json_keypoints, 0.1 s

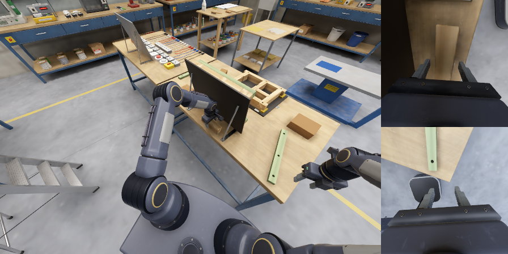R 382 -338 192, 0 0 -100, 0 -100 0, 51. L 641 156 43, 22 -10 -97, -88 41 -25, 72. Base. Head 26 53. Camera 41 32 773, 55 26 -80, 43 -90 0
{"right": {"points": [381.8, -337.7, 312.1, 382.4, -302.2, 192.2, 382.2, -373.0, 192.1]}, "left": {"points": [614.5, 168.6, 158.9, 601.1, 175.1, 31.3, 681.5, 137.3, 53.8]}, "base": [0.0, 0.0, 0.000], "head": [0.449, 0.918]}

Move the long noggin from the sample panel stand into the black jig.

{"right": {"points": [381.9, -337.7, 312.1, 382.5, -302.2, 192.2, 382.2, -373.0, 192.1]}, "left": {"points": [614.5, 168.6, 159.0, 617.3, 167.5, 36.0, 665.0, 145.1, 49.3]}, "base": [0.1, 0.2, 0.000], "head": [0.450, 0.920]}
